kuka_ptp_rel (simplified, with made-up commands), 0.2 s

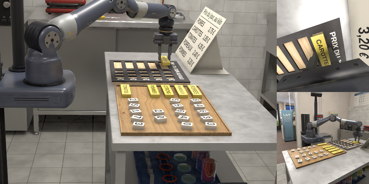R joints -39 76 21 0 83 -52, 589 424 54, 0 0 -100, 100 0 0, 35. Torso joints 534. Base. Camera 267 -1739 594, 9 95 -31, 100 -8 4

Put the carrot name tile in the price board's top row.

PTP_REL {A1 -0.08, A2 0.37, A3 0.07, A4 0.00, A5 -0.44, A6 0.08}
GRIP(25.7)
